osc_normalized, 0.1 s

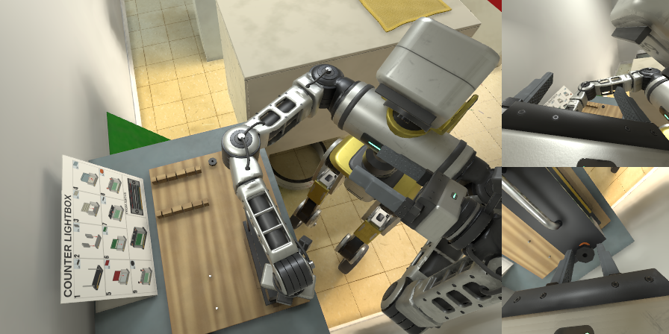R 472 27 1041, 0 0 -100, -50 87 0, 41. L 298 18 1430, 0 -100 -6, -84 3 -53, 110. Base. Camera 576 43 1845, -31 -34 -89, -69 72 -3

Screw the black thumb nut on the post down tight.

[0.000, 0.000, 0.000, 0.000, 0.001, 0.056, 0.25, 0.000, 0.000, 0.000, 0.000, 0.000, 0.000, -1.00, 0.000, 0.000, 0.000]
